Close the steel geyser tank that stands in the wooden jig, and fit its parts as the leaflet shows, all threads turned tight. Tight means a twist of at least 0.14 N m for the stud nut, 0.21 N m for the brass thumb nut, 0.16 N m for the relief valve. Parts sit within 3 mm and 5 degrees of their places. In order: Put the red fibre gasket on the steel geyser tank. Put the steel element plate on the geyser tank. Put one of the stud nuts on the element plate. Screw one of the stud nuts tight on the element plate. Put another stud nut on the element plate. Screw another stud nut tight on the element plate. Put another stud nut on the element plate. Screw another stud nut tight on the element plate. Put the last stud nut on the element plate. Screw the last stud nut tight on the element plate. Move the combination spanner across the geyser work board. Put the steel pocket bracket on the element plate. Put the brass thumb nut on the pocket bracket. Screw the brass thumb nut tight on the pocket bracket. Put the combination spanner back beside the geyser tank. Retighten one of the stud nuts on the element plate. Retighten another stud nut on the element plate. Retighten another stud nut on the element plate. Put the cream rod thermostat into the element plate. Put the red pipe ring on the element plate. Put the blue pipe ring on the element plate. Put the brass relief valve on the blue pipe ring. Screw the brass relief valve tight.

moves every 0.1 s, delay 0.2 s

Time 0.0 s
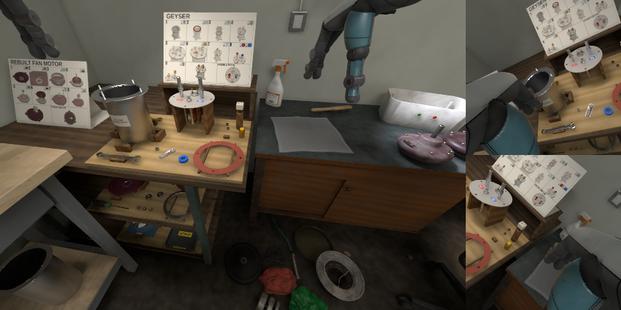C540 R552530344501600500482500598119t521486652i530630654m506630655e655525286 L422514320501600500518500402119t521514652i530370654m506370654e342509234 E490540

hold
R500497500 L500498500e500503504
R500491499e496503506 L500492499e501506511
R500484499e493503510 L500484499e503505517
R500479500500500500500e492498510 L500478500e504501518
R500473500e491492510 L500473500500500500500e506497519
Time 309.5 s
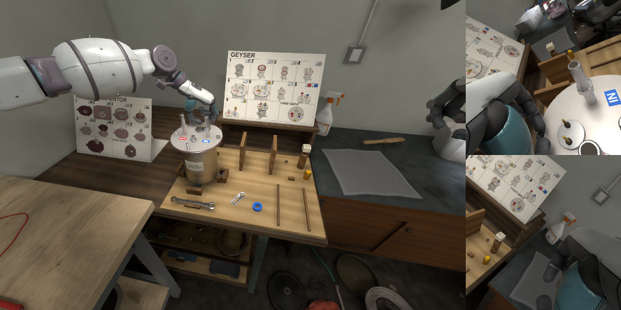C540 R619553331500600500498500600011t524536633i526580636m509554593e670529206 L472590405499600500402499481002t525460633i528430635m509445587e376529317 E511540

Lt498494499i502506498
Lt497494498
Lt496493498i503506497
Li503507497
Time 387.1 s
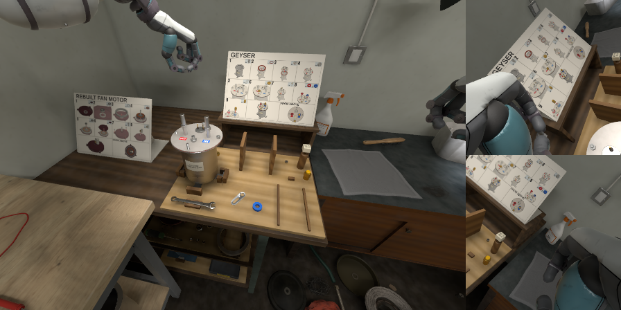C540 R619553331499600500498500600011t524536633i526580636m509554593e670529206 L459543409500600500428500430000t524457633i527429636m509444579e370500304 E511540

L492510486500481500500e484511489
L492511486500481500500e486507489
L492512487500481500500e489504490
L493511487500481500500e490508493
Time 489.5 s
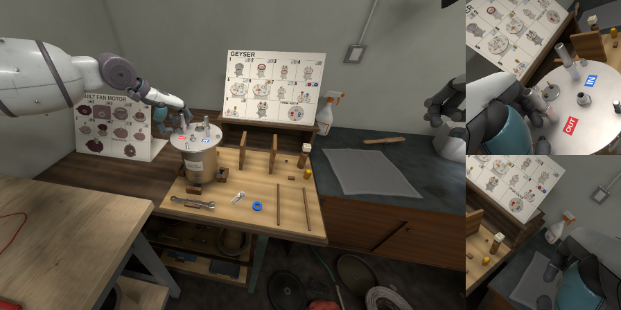C540 R616554335499600500503500600011t524536633i526580636m509554593e669528211 L448585388500600501426500433011t524464633i526420635m509446593e350523290 E511540

R470521537500512499500 L462471488500490500500e481500470
R469522538500512499500 L460472485499490500500
R469521539501513499500e485487552 L459471485499490500500
R470522539501513500500 L460472486499490500500
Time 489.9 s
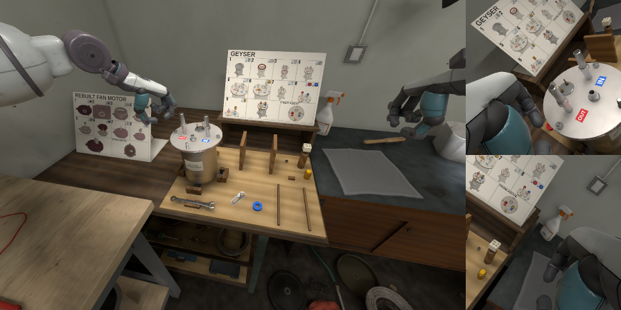C540 R606562347500600499517501599011t524536633i526580636m509554593e667525224 L436574384500600501434500425011t524464633i526420635m509446593e344523282 E511540

R470522540501513500500 L460471486500489500500
R469523539500513500500 L460472486500489500500
R469522539501513499500 L461474486499489500500e489515479
R469521539501513499500 L463476487499489501500
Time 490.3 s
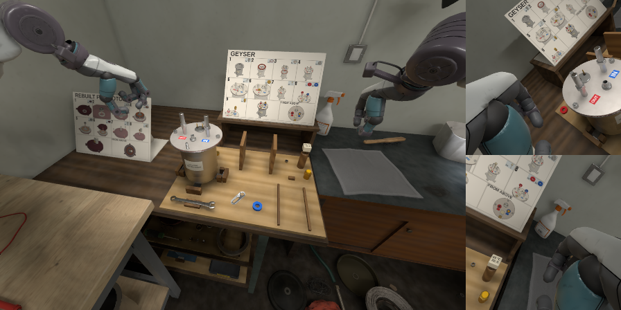C540 R591572366499600499537501593011t524536633i526580636m509554593e657521253 L417560377500600501448501414011t524464633i526420635m509446593e336528266 E511540

R469522539501512499500 L467482489499490501500
R470523539501512499500 L473485491500492500500
R471526538500513500500e462502548 L479495492500495500500
R472529536500514500500e461505546 L483501494
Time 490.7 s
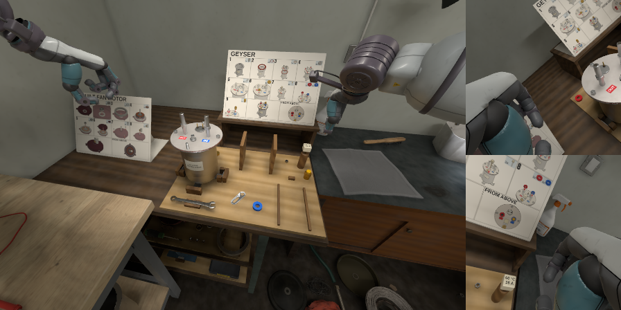C540 R578582382500600500554501584011t524536633i526580636m509554593e644522275 L403552372501600500461500408011t524464633i526420635m509446593e333533258 E511540

R475534532501513499500 L491503497499500501500
R478540528501512499500 L497501500
R484545523
R488549517501503500500
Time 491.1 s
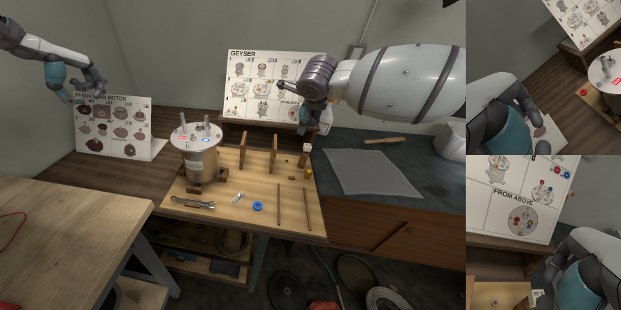C540 R568595395500600499569501573011t524536633i526580636m509554593e628526292 L398552370500600500463500407011t524464633i526420635m509446593e332534255 E511540

R493550509
R497548504
R499543502
R500538501
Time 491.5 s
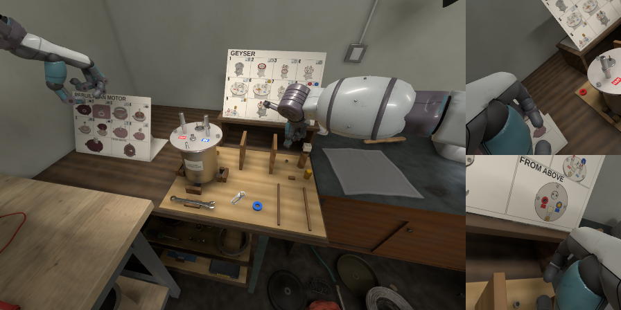C540 R564616400500600499571501571011t524536633i526580636m509554593e621536298 L398552370500600500463500407011t524464633i526420635m509446593e332534255 E511540

R501531500
R501524499
R500512500
hold
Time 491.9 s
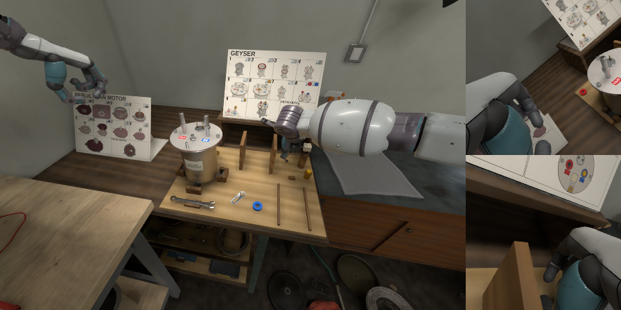C540 R564629401500600500571500571011t524536633i526580636m509554593e620543299 L398552370500600500463500407011t524464633i526420635m509446593e332534255 E511540

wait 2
R500500500
hold
R500494500
R500484500
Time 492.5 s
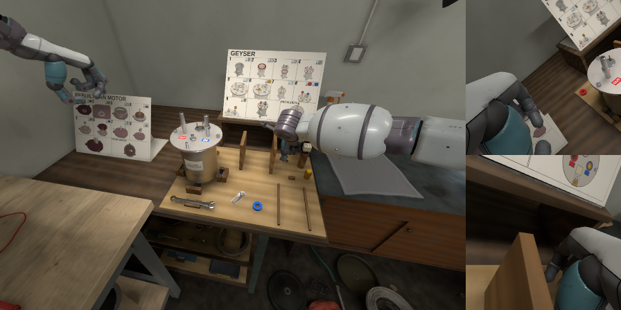C540 R564630401500600500571500571011t524536633i526580636m509554593e620544299 L398552370500600500463500407011t524464633i526420635m509446593e332534255 E511540

R501471499
R502462498e505478496
R505457495e508474493
R509458491
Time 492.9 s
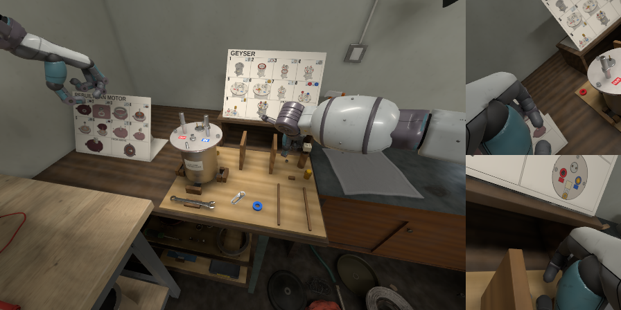C540 R564620400500600500571500571011t524536633i526580636m509554593e622538298 L398552371500600500463500407011t524464633i526420635m509446593e332534255 E511540

R513467486
R518478482
R519490482
R517499484
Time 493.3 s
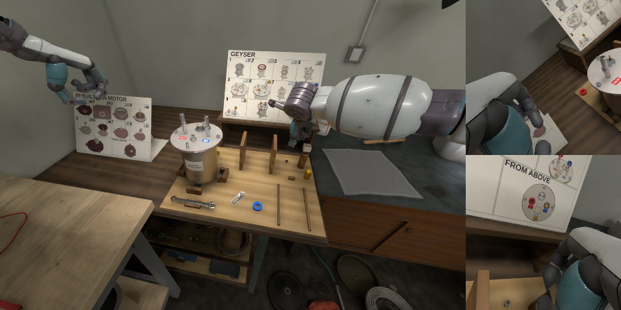C540 R569606395500600501571500571011t524536633i526580636m509554593e628531292 L398552371500600500463500407011t524464633i526420635m509446593e332534255 E511540

R511503489 L500500500
R505502495
hold
hold
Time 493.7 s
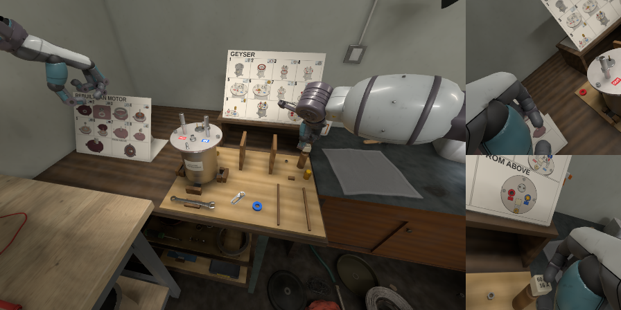C540 R574606390500600500571500571011t524536633i526580636m509554593e633531287 L398552371500600500463500407011t524464633i526420635m509446593e331534255 E511540

hold
hold
hold
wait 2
R492498507500497500500
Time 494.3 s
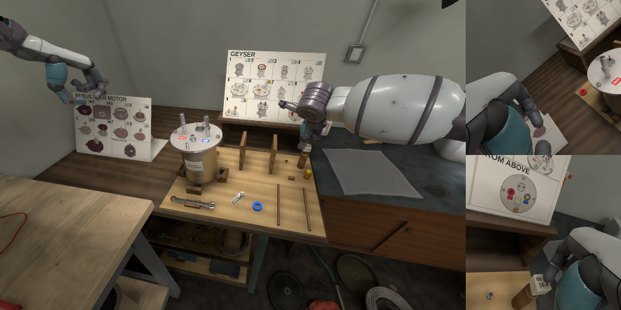C540 R574606390500600500571500571011t524536633i526580636m509554593e633531287 L398552371500600500463500407011t524464633i526420635m509446593e332534255 E511540

R483498514500495499500
R477508519500494499500
R476522519500493500500
R482535515500495500500
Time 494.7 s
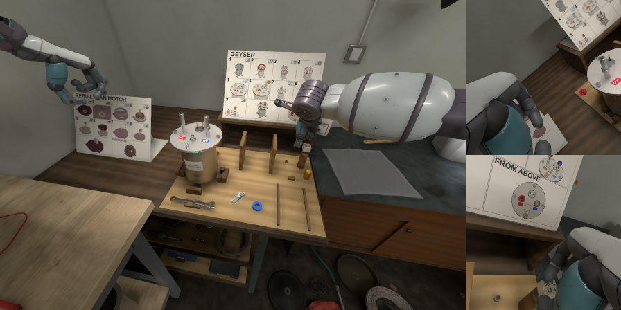C540 R568606395500600500566500575011t524536633i526580636m509554593e629531292 L398552371500600500463500407011t524464633i526420635m509446593e332534256 E511540

R490540509
R496539504
R499534501
R499528499
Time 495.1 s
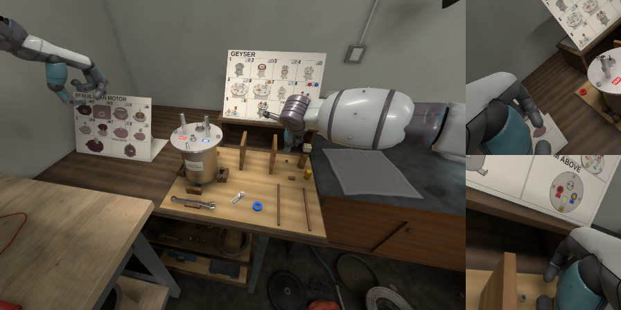C540 R563620399501600499563500578011t524536633i526580636m509554593e624537296 L398552371500600500463500407011t524464633i526420635m509446593e332534255 E511540

R500521499
R500512500
hold
hold
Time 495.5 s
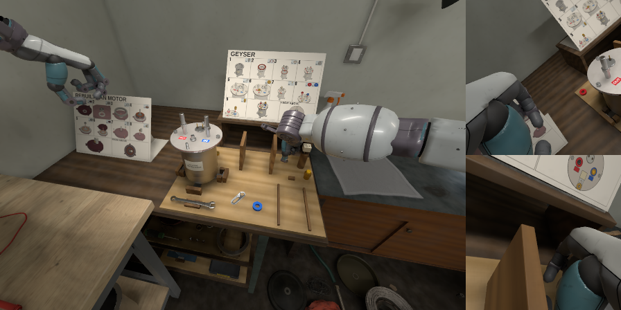C540 R563631399501600500563500578011t524536633i526580636m509554593e622544297 L398552371500600500463500407011t524464633i526420635m509446593e332534255 E511540

hold
R500487500e501489500
R500472500
R501457499
R503451497
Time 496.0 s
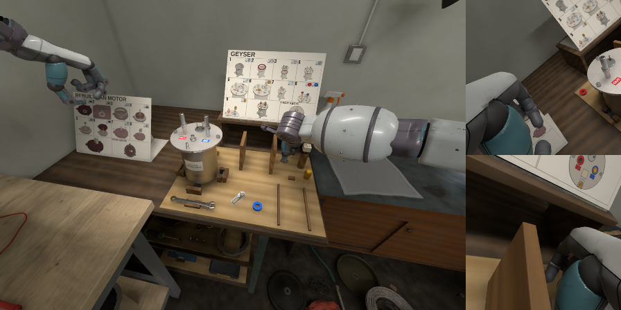C540 R563627399500600500563500578011t524536633i526580636m509554593e623540297 L398552370500600500463500407011t524464633i526420635m509446593e332534255 E511540

R508448494
R513453489
R520470483
R525490480
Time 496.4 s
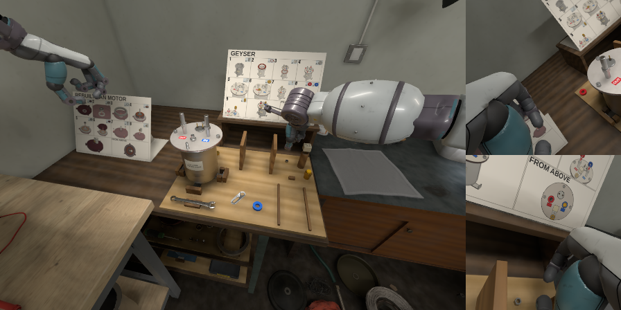C540 R565607398500600500563499578011t524536633i526580636m509554593e628530293 L398552370500600500463500407011t524464633i526420635m509446593e332534255 E511540

R521508484
R513514490
R505512496
R502505499
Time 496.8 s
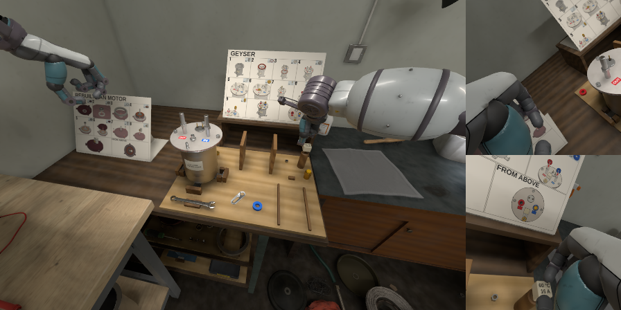C540 R573602391500600500563499578011t524536633i526580636m509554593e634530287 L398552371500600500463500407011t524464633i526420635m509446593e332534256 E511540

hold
hold
R492498506
R483498514
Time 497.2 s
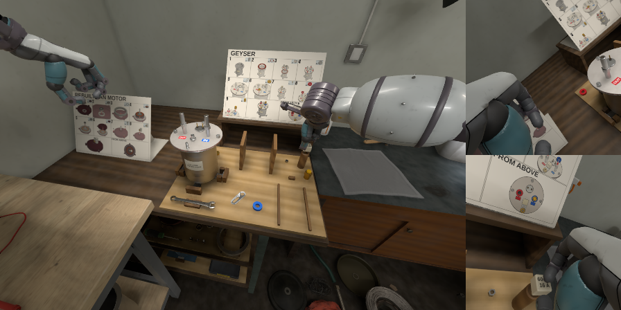C540 R575605390500600500563500578011t524536633i526580636m509554593e636531285 L398552370500600500463500407011t524464633i526420635m509446593e332534255 E511540

R476508519e478502521
R475522519e476508522
R481534514e480515518
R489538509
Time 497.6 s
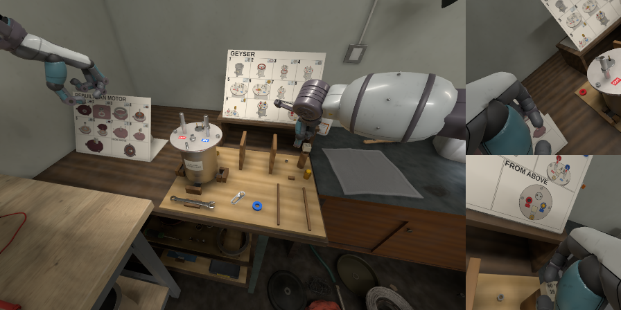C540 R567607395500600499563500578011t524536633i526580636m509554593e627532293 L398552370500600500463500407011t524464633i526420635m509446593e332534255 E511540

R496539503
R499534501
R500527501
R500522500
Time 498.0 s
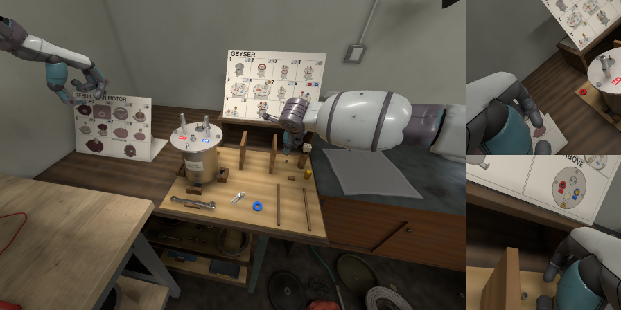C540 R563623399501600499563500578011t524536633i526580636m509554593e623540297 L398552371500600500463500407011t524464633i526420635m509446593e332534255 E511540

R500512500
hold
hold
hold
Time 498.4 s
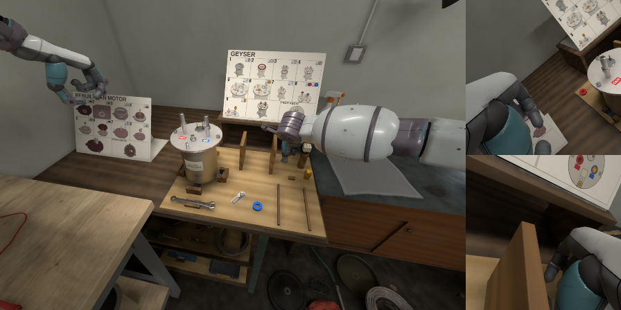C540 R563631399500600500563500578011t524536633i526580636m509554593e623544297 L398552371500600500463500407011t524464633i526420635m509446593e332534255 E511540

R500487500
R500473500
R500457499
R502451497
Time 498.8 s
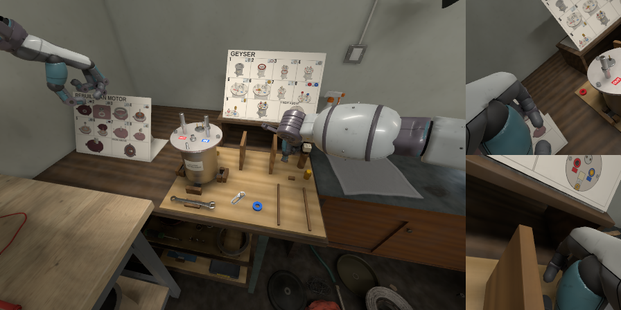C540 R563625399500600500563500578011t524536633i526580636m509554593e623541296 L398552371500600500463500407011t524464633i526420635m509446593e332534255 E511540

R508447494
R513453489e514473486
R520470484
R525490480
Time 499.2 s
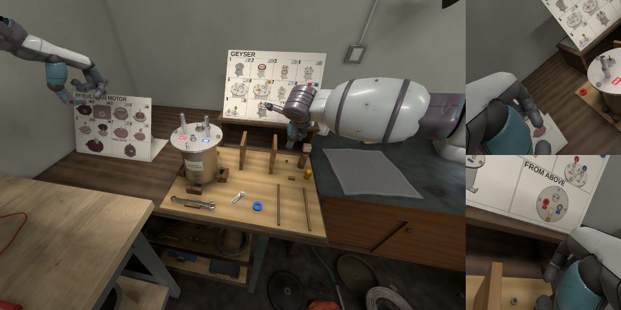C540 R566605397500600500563499578011t524536633i526580636m509554593e628531292 L398553371500600500463500407011t524464633i526420635m509446593e332534255 E511540

R522509483
R514514490
R505512496
hold
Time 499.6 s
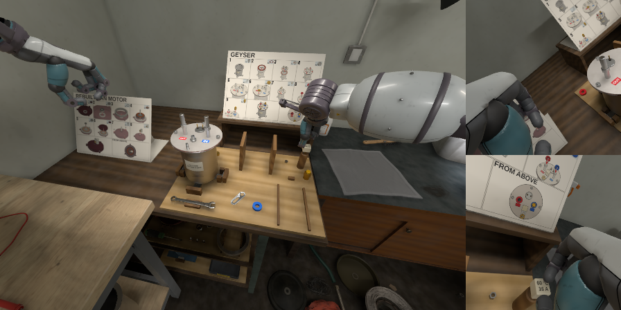C540 R574605390500600500563500578011t524536633i526580636m509554593e635531286 L398553371500600500463500407011t524464633i526420635m509446593e331535256 E511540

R499500500
hold
R500498500
R495491505
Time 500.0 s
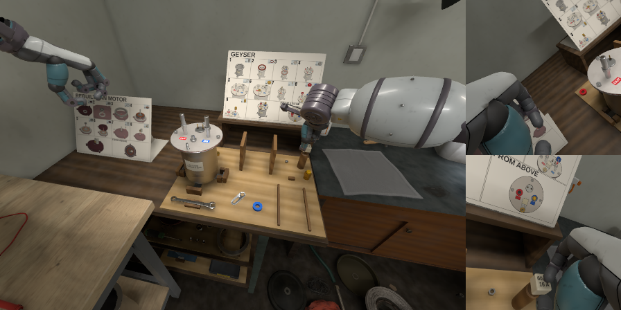C540 R575606390500600500563500578011t524536633i526580636m509554593e636531285 L398553371500600500463500407011t524464633i526420635m509446593e332534255 E511540

R487486511
R478496518500501500500
R472515522
R478536518500500500500
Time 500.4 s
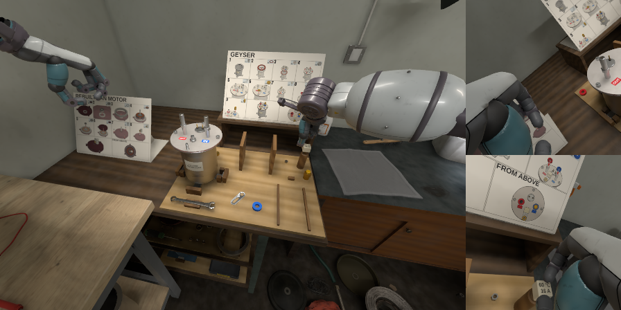C540 R571603393500600500563500578011t524536633i526580636m509554593e633530287 L398553371500600500463500407011t524464633i526420635m509446593e331534256 E511540

R488547511
R497549504
R499542501
R500533500
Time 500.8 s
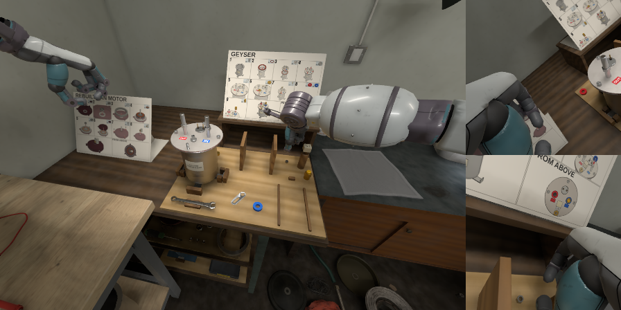C540 R563620399500600499563500577011t524536633i526580636m509554593e624539296 L398553371500600500463500407011t524464633i526420635m509446593e332534255 E511540

R499525500e498510502
R499515500e499504501
R500505500
hold
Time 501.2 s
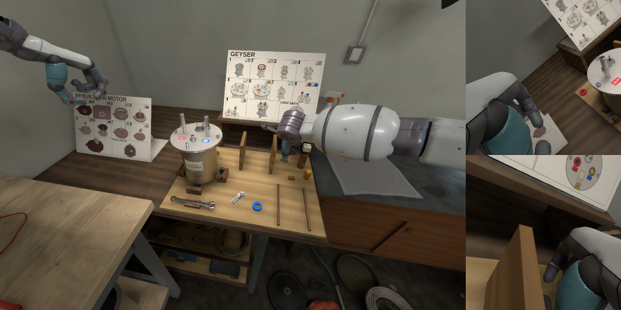C540 R563631399500600500563500577011t524536633i526580636m509554593e623543297 L398552370500600500463499407011t524464633i526420635m509446593e332534255 E511540

hold
hold
hold
R500487500
R500472500
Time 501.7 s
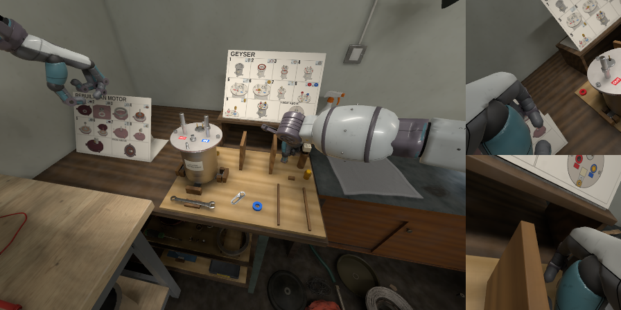C540 R563631399500600500563500577011t524536633i526580636m509554593e623543297 L398552371500600500463500407011t524464633i526420635m509446593e332534256 E511540

R501457499
R502450497
R508447494
R513453489
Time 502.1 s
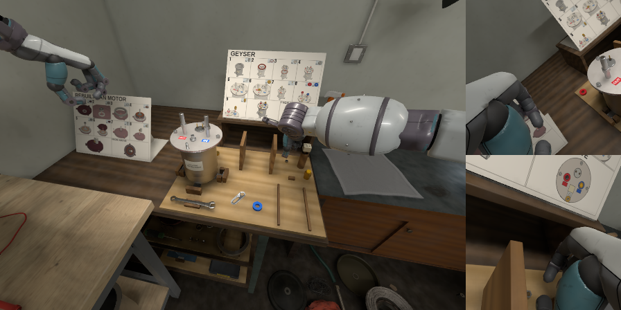C540 R563621399500600500563500577011t524536633i526580636m509554593e624539296 L398552371500600500463500407011t524464633i526420635m509446593e332534255 E511540

R520471483
R525490480
R521507484e518500483
R513514490e510502490
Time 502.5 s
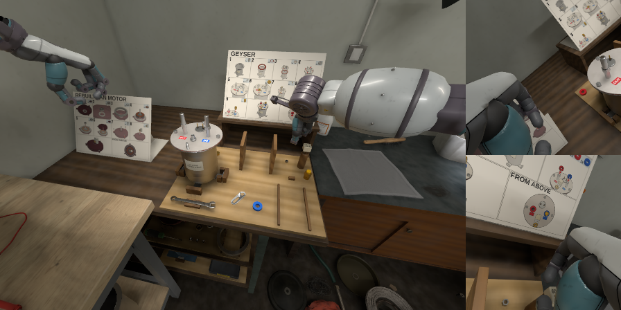C540 R570602393500600500563500577011t524536633i526580636m509554593e633530288 L398552371500600500463500407011t524464633i526420635m509446593e332534255 E511540

R505512496
R501503500
hold
hold
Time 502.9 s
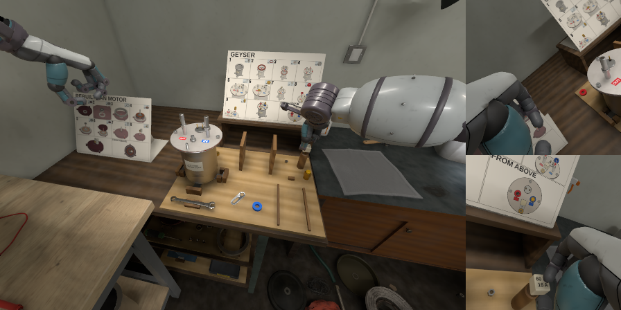C540 R575606390500600500563500577011t524536633i526580636m509554593e636531285 L398553371500600500463500407011t524464633i526420635m509446593e332535255 E511540

hold
hold
R494491505
R487486511
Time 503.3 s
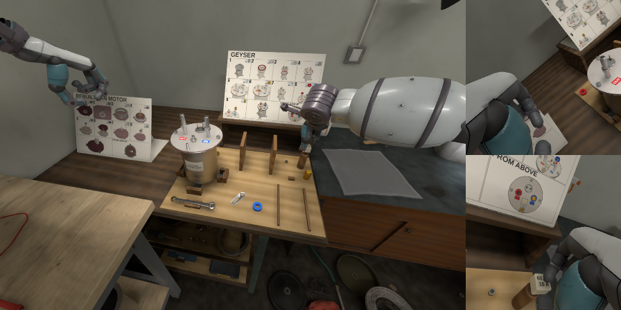C540 R575607390500600500563500577011t524536633i526580636m509554593e636531285 L398553371500600500463500407011t524464633i526420635m509446593e332535255 E511540

R478496518
R473517522
R479536518
R489547511
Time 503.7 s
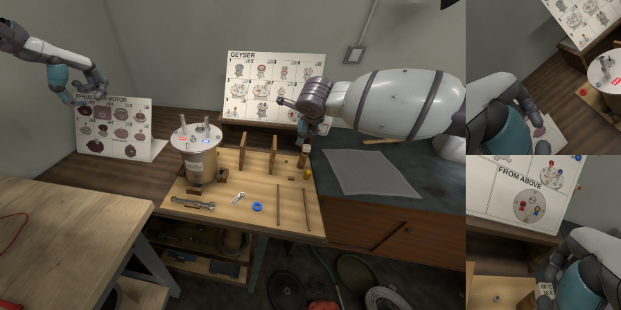C540 R568605395500600500563500577011t524536633i526580636m509554593e628532293 L398553371500600500463500407011t524464633i526420635m509446593e332535256 E511540

R497548504
R499541501
R500533500
R499526500
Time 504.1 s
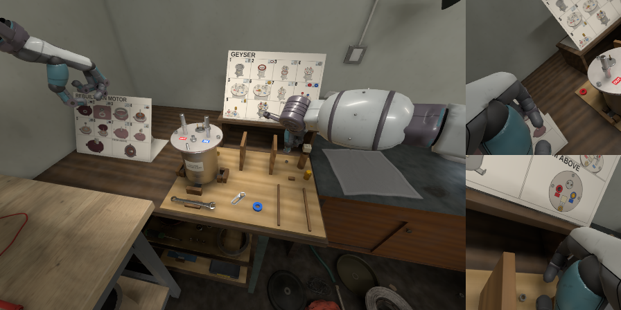C540 R563621399500600499563500577011t524536633i526580636m509554593e624539296 L398553371500600500463500407011t524464633i526420635m509446593e332534255 E511540

R499515500
hold
hold
hold
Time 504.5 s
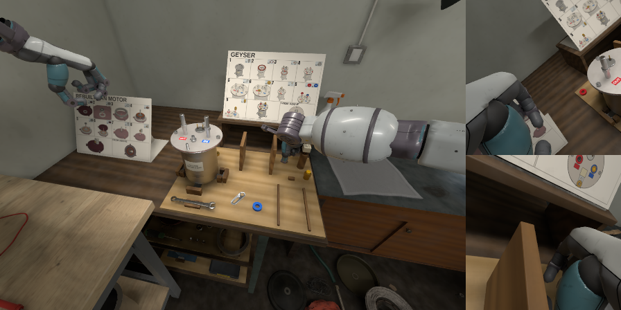C540 R563632399500600500563500577011t524536633i526580636m509554593e623545297 L398553371500600500463500407011t524464633i526420635m509446593e332534255 E511540

R500487499
R500473500e504483498
R501457500e506475496
R503451497e508473493
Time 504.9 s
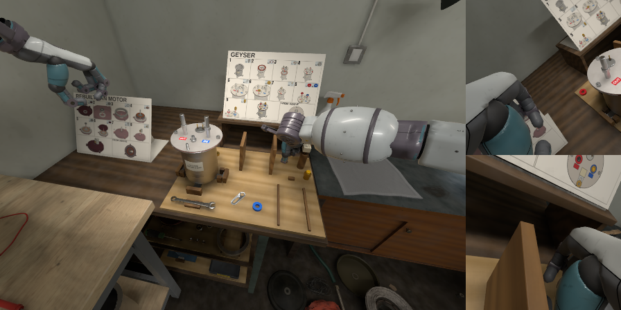C540 R563628399500600500563500577011t524536633i526580636m509554593e623542297 L398553371500600500463500407011t524464633i526420635m509446593e332535255 E511540

R508446494
R513452489
R520470483
R525490480
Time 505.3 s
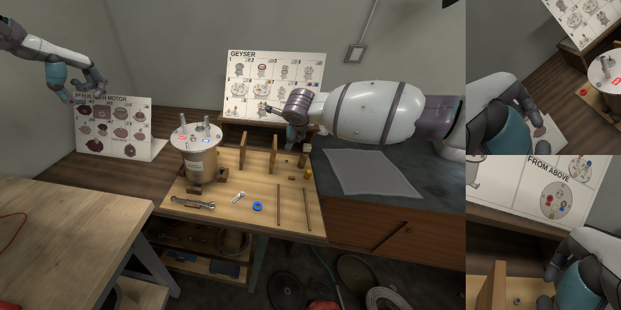C540 R565610398500600501563500577011t524536633i526580636m509554593e626533294 L398552371500600500463500407011t524464633i526420635m509446593e332534255 E511540

R522508483
R513515490
R505512496
R501505499
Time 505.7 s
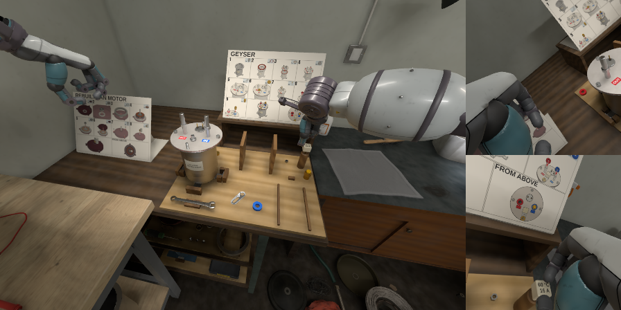C540 R574603391500600501563500577011t524536633i526580636m509554593e635530286 L398552371500600500463500407011t524464633i526420635m509446593e331534256 E511540

hold
hold
R494491505
R487485511
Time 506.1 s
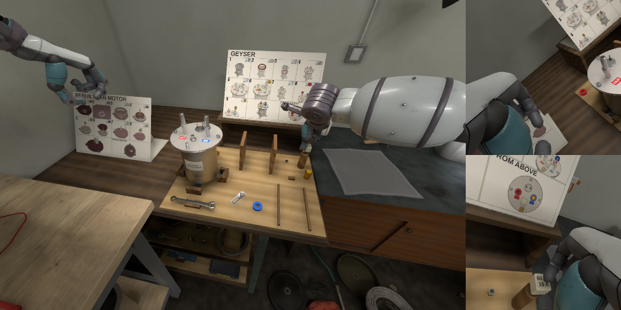C540 R575606390500600500563500577011t524536633i526580636m509554593e636531285 L398552371500600500463500407011t524464633i526420635m509446593e332534255 E511540

R477495518
R472515522500499500500
R477536518
R488546511500500500500e485520514
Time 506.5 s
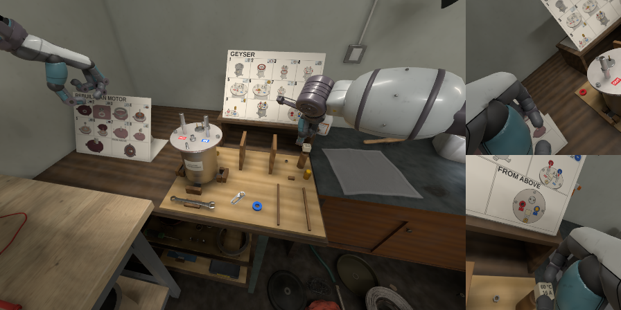C540 R568604395500600500563500577011t524536633i526580636m509554593e628531292 L398552371500600500463500407011t524464633i526420635m509446593e332534256 E511540

R496549504
R499541501
R501534500
R500526500
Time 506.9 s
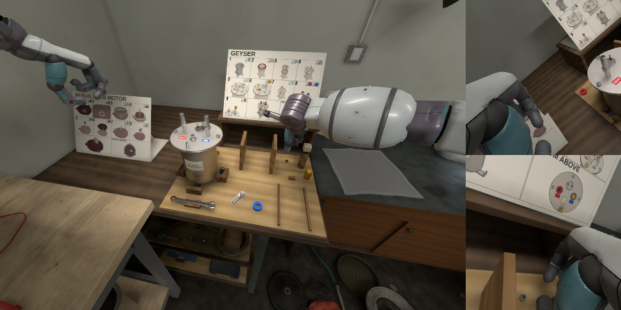C540 R563622399500600499563501578011t524536633i526580636m509554593e623540296 L398552370500600500463500407011t524464633i526420635m509446593e332534255 E511540

R499514500
hold
R500500500
hold
